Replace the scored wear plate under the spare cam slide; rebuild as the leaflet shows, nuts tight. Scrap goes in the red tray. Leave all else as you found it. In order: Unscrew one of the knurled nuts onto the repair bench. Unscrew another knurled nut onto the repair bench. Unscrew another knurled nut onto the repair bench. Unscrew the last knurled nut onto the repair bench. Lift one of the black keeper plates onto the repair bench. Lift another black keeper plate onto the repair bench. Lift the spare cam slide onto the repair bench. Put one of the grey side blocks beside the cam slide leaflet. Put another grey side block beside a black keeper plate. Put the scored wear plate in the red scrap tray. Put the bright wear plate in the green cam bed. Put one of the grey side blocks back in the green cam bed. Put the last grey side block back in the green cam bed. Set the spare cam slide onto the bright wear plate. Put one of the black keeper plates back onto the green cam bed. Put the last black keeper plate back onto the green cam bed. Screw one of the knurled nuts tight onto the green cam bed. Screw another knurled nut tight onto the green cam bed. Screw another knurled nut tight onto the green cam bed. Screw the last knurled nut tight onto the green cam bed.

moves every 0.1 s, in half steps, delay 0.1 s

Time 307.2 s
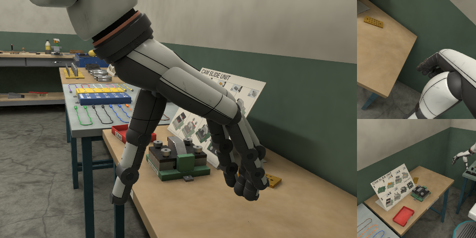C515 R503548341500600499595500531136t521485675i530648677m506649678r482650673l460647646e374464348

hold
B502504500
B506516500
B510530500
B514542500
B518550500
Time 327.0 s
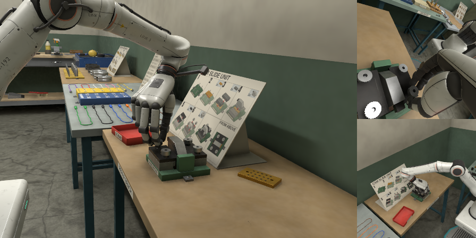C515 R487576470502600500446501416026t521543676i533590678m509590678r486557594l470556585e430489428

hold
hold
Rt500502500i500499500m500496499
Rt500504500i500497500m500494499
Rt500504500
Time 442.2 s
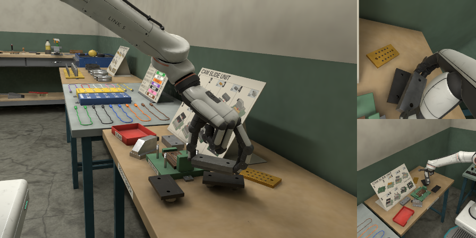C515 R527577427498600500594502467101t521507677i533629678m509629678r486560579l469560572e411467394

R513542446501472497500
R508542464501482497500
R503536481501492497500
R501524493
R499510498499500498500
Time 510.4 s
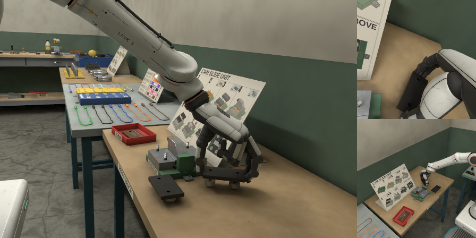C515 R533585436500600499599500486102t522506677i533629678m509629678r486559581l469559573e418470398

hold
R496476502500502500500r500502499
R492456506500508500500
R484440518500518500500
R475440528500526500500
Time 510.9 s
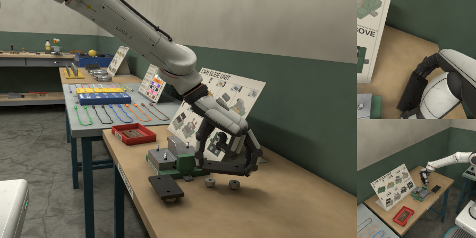C515 R532579437500600500598500481102t522506677i533629678m509630678r486561580l469559572e416469397

R470444535500532500500
R468452536499534503500
R468462536499534503500
R468474536499534503500
R468486536499534503500
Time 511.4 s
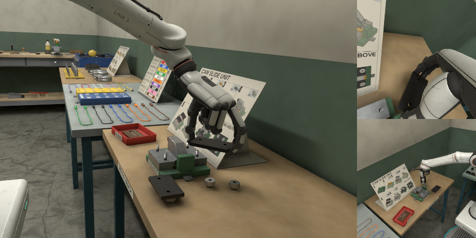C515 R523567448501600500586500449102t522506677i533629678m509629678r486561580l469559572e413469402

R468494536499534503500
R467498534499534503500
R467498534499534503500
R468498536499534503500
R468498536501534502500
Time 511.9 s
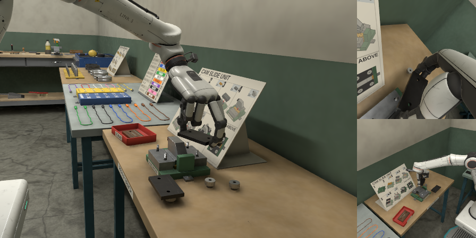C515 R515567458500600500565500424102t522506677i533629678m509629678r486561580l469559572e417473412

R469498533501534502500
R469498533499534503500
R471496533499532503500
R476498526501526502500
R484508514501516502500t500532498m501484499
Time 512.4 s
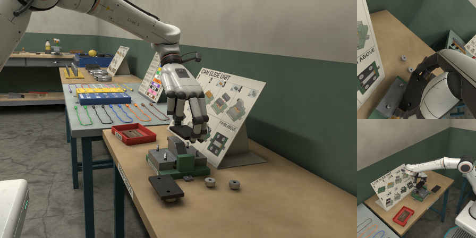C515 R508567467500600500542500409102t522506677i533629678m509629678r486561580l469559572e420478420

R493518503
R499514498
hold
hold
hold
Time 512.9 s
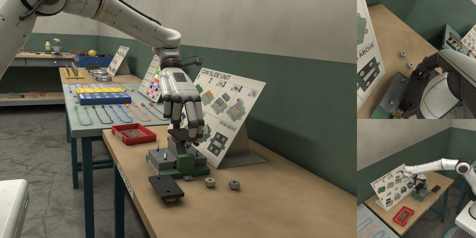C515 R507570468499600500538501407102t521506677i534629678m510630678r486561580l469559572e422480422

R512498503500502500500
R527500508
R533502510500502500500
R527502508501502497500
R515512504
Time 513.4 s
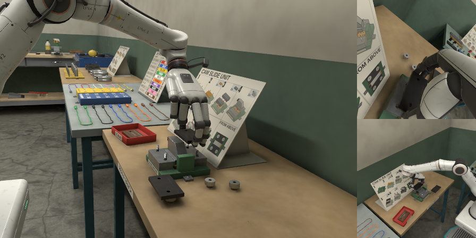C515 R512571470499600500536500407102t521506677i534629678m510630678r486561580l469559572e426484425

R504522500
R497522497
R496512495t503532498m499483499
hold
hold
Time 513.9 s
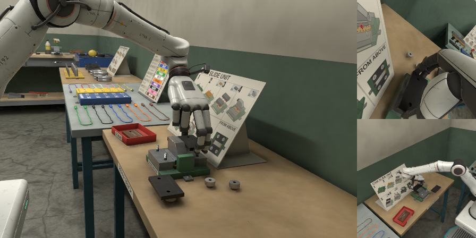C515 R513576471500600500536500407102t521506677i534629678m509630678r486561580l469559572e427486427

hold
R499500498
R500504500
R500506500
R497504499
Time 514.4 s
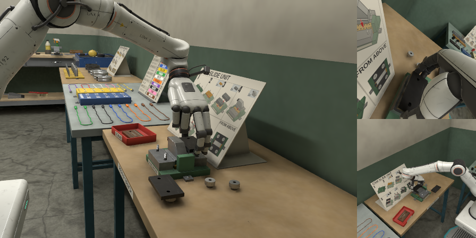C515 R513578471500600500536500407102t522506677i533629678m509629678r486561580l469559572e428486427

R497502497
hold
hold
R498494496
R498486496
R501476497
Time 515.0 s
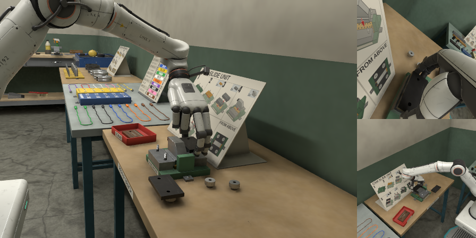C515 R513578471500600500536500407102t522506677i533629678m509629678r486561580l469559572e427486427

R502466499
R499464498
R491466495t500532498
R477474488
R467484484
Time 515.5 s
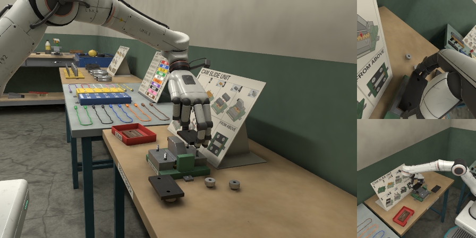C515 R512570471500600501536501407102t522506677i533629678m509629678r486561580l469559572e425484425

R468492486
R478500490
hold
R496496495
hold
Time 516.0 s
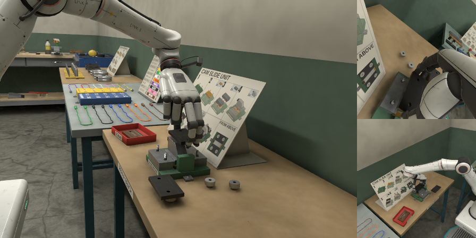C515 R507570468500600501536500407102t521506677i533629678m509630678r486561580l469559572e422481423

hold
R514496502498500505500
R530496509497498508500
R537498510495498509500
R530500509494498507500
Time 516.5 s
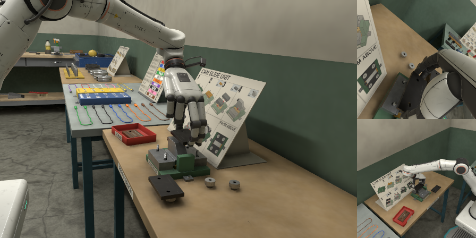C515 R511570470496600498537500407102t521506677i533629678m509630678r486561580l469559572e427486427

R515510504
R502520499
R496520495
R497512497
R497504497
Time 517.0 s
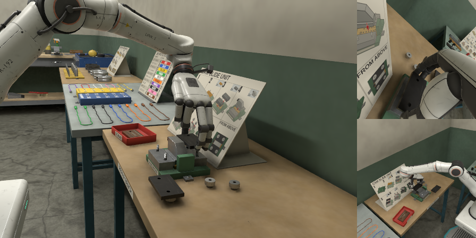C515 R513575471494600496537499407102t521506677i533629678m509630678r486561580l469559572e430489429

hold
hold
hold
R498500496
R498504496
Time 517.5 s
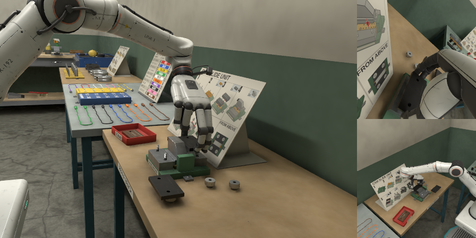C515 R513576471494600496538499407102t521506677i533629678m509630678r486561580l469559572e430489429

R498506496
R499504498
R499500498
hold
hold
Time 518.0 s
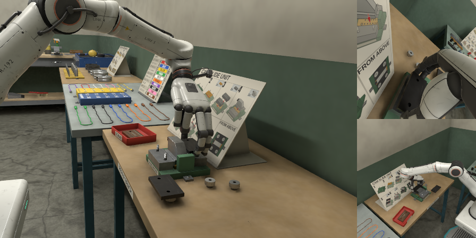C515 R513578471494600496538499407102t521506677i533629678m509630678r486561580l469559572e430489429

R498506496
R498518496
R499520498
R499510498
hold
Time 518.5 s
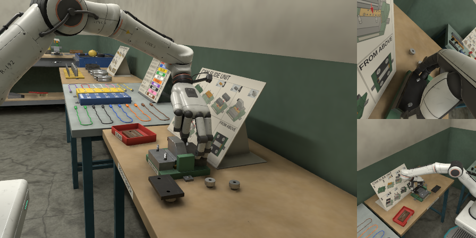C515 R513582471494600496538499407102t521506677i533629678m509630678r486561580l469559572e431490430

R498498496
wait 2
Rt501516500i499492501m500492500
Rt501500500i500500501m500499500
Rt500499500i500501500m500501500
Rt500499500i500501500m500502500
Rt500499500i500502499m500502500
R499496498t500498500i500503500m500503500
R499480498t500492500i500506500m500505500r500497504l501498504
R498460496t500493500i500504500r500496505l500498505
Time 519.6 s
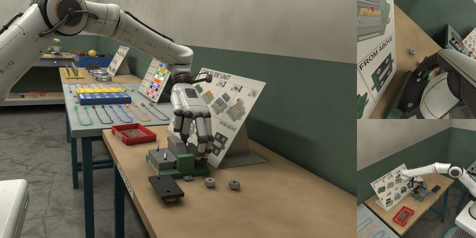C515 R513581471494600496537499407114t521500677i533635678m509634678r486560581l469558573e430490429

R495444489t500496500r500498509l501497505
R492440482r500499507l501499506
R488450473r500500506l500500505
R486464463502500499500l500501504
R479482448r500500503l500500503
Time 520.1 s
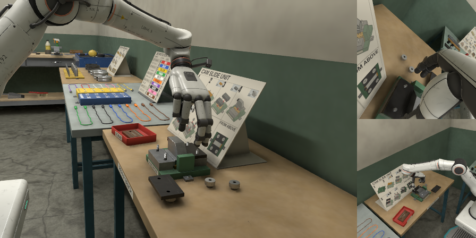C515 R511568465495600497538500407120t521496677i533637678m509637678r486557592l469556582e426483423

R472492431501500497500
R465498415l501499501
R463498407501502497500l501499501
R466504412501502497500
R468514422
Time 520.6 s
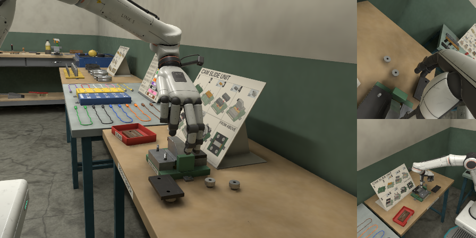C515 R503568444497600500538501407120t521496677i533637678m509637678r486557594l470555585e414471408

R467530420498500496500
R467542416
R468544422499502498500
R475542439499502498500
R486540463
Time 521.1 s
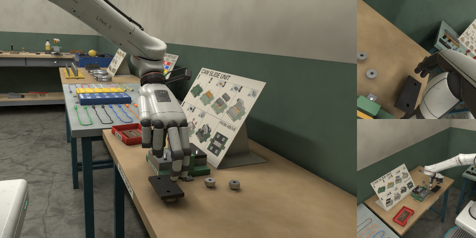C515 R495579424500600501537501407120t521496677i533637678m509637678r486557594l470555585e405466397

R493534484
R498518495
R499504498
hold
hold
R499510498
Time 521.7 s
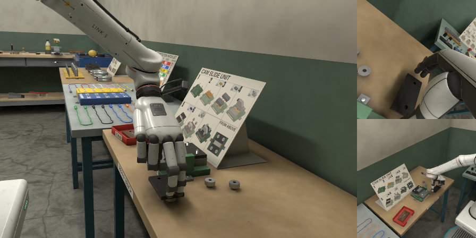C515 R494583422500600500537500407120t521496677i533637678m509637678r486557594l470555585e406466398

R500520500
R498526501502500499500
R497522499
R498512496
hold
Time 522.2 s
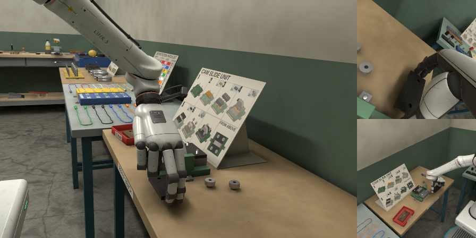C515 R494589422500600500537500407120t521496677i533637678m509637678r486557594l470555585e408467399

hold
hold
Rt500504500i500495500m500496500
hold
Rt500504500i500496500m500496500
Rt500504500i500495500m500496500
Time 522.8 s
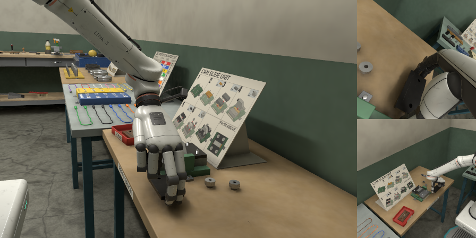C515 R495589422500600500537500407113t521499677i533633678m509634678r486557594l470555585e408467399

Rt500504500m500496500
Rt500504500i501500500m500496500
Rt500499500i500499500m500500499
Rt500511500i500493500m500495499r500500498l500501498
Rt501523500i499487501m500489499r500500496l501500496
Rt501533499i499483501m500484499r500500496l501501496
R498496501t501531499r500500496l501501496
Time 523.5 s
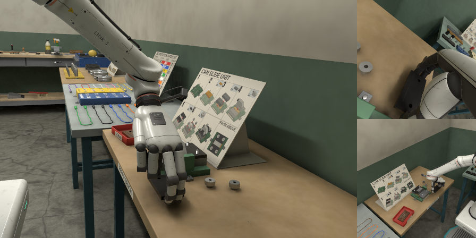C515 R494589422500600500537500407103t522505677i534629678m509629678r486557591l470556582e408467399

R498492501t501533499i499482500m499483499r500500496l501501496
R499484498t502533498r500501496
R501476497r500501496l500501497
R499478498m500484498r500501496l500501497
R499484498
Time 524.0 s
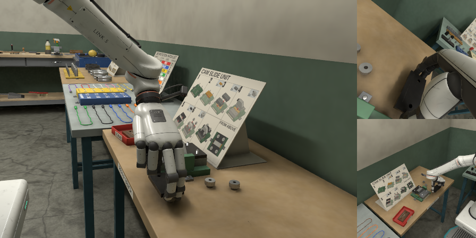C515 R495587422500600500537500407102t522505677i534628678m509628678r486558585l470557577e407467399

Rr499501497l500501497
hold
Rr499502498
hold
R497492499
R497478503r500502499l500501500
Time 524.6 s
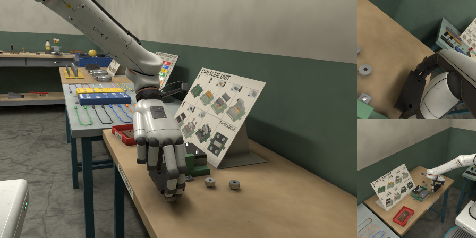C515 R495585422500600500537500407102t522505677i534628678m509628678r486560580l469559573e407467398

R499462512
R497456532
R493456553
R489462575
R489466590502500499500
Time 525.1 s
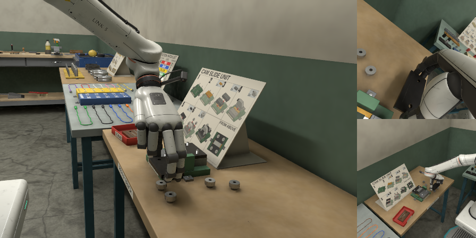C515 R494577429500600500537500407102t522505677i534628678m509628678r486561580l469560572e405466399

R488472597
R488474597502500499500
R490478585
R491482569
R494494542
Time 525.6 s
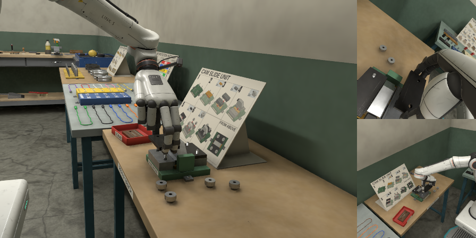C515 R491570456502600500537499407102t522505677i534628678m509628678r486561580l469560572e410471412

R497508519
R499524503
R499532498
R498520496
hold
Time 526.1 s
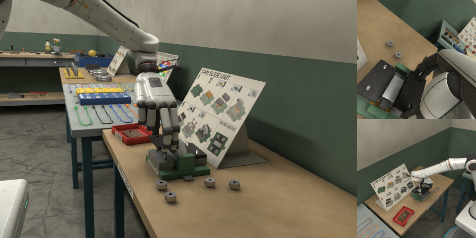C515 R490574461501600501537500407102t522505677i534628678m509628678r486561580l469560572e412473415

hold
hold
R502500499
R504502500
R504500500
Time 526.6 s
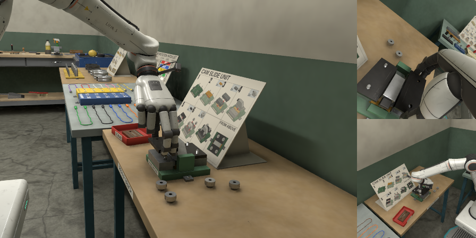C515 R490576461501600501537500407102t522505677i534628678m509628678r486561580l469560572e412473415

hold
R498494496500498500500
hold
hold
R499500498
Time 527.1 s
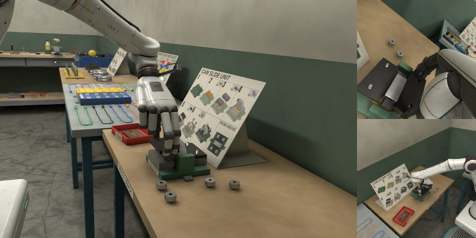C515 R491576461501600501538500407102t522505677i534628678m509628678r486561580l469560572e412473415

R499502498
R497504499
R499504498
hold
hold
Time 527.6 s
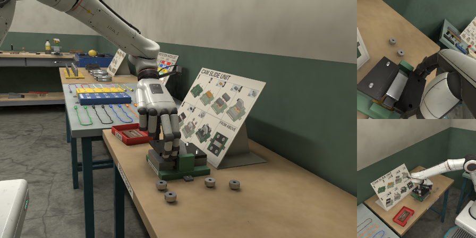C515 R491578461501600501538500407102t522505677i534628678m509628678r486561580l469560572e413473416

hold
R499506498
R499518498
R499518498
R499512498
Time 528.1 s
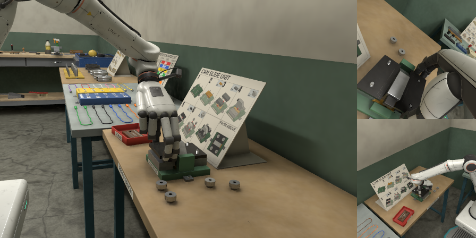C515 R491581462501600501538500407102t522505677i534628678m509628678r486561580l469560572e414474417

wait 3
R499498498t502525499i499487500m500488499
Rt500508500i500496500m500496500
Rt500499500i500501500m500501500
Rt500499500i500501500m500501500
Rt500499500i500502500m500502500
R498496496t500498500i500502500m500502500
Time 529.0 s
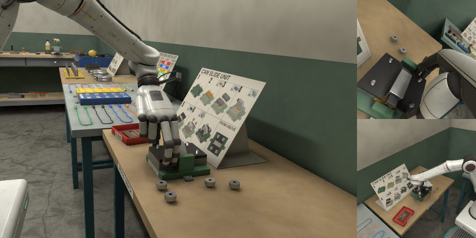C515 R491583462501600501538500407106t521502677i534630678m509630678r486561580l469560572e414474417

R498488496t500495500i500505500m500506500r500499502l500499502
R498480496m500505500r500500505l500500504
R499476498m500503500r500497508l500498505
R499478498r500499504l501497508
Rr500496506l502497505
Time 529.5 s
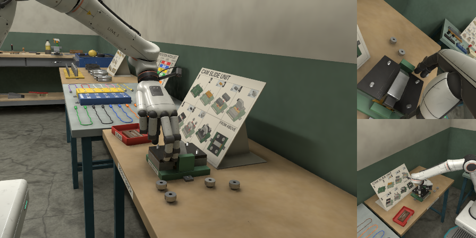C515 R491579462501600501538500407117t521497677i534635678m509636678r486559587l468558577e413474416

Rr500497505l501498504
Rl501500503
Rr500500503
R498496496t500503500i500497500m500497500r500501502l500500502
R498490496t500509500i500492500m500492500
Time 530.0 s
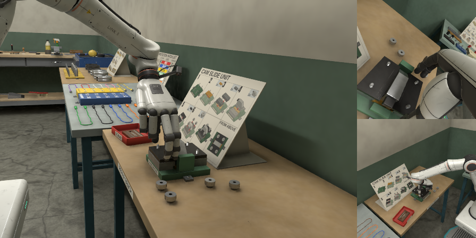C515 R491578462501600501538500407115t521498677i534634678m509635678r486556593l470556584e413473416

R499484498t500512500i500488500m500488500
R499480498t500512500i500488500m500488500
R498482496t500511500i500488500m500488500l501500500
R499484492500498500500t500511500i500488500m500488500
R499486487500496500500t500510500i500488500m500488500
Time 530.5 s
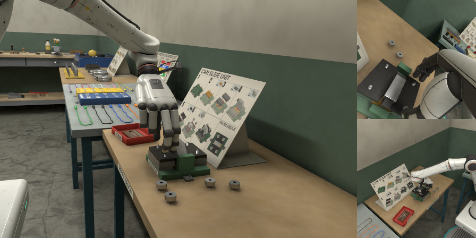C515 R491574461501600501538500408077t521516677i534615678m509616678r486557594l470556585e412472414

R499488483500494500500t500510500i500488500m500488500
R501490482500492500500t500509500i500488500m500488500
R500492480500492500500t500509500i500489500m500489500
R498494477500490500500t500510500i500495500m500494500
R499496474500488500500t500501500
